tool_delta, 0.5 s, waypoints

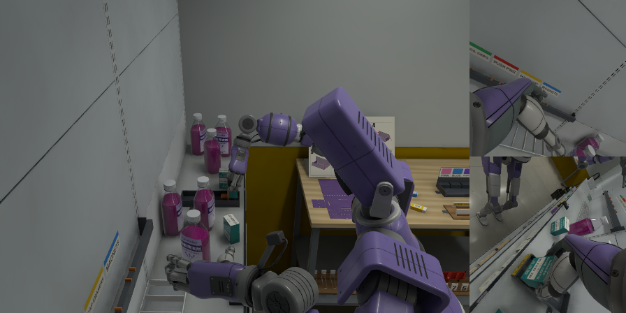R -12 782 1246, -35 92 19, -2 20 -98, 55, tips 16 11 124, 24 81 125, 6 80 125, -10 43 56. L -68 536 582, -24 39 89, 97 1 26, 96, tips 15 12 123, 21 -106 124, 4 -106 125, -13 -107 122. Base. Camera 873, 0 48 88, 100 1 0

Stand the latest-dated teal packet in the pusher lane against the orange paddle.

R501505510499500500485t500510499i499493499m500494499r500500500 L500500500 B500500500
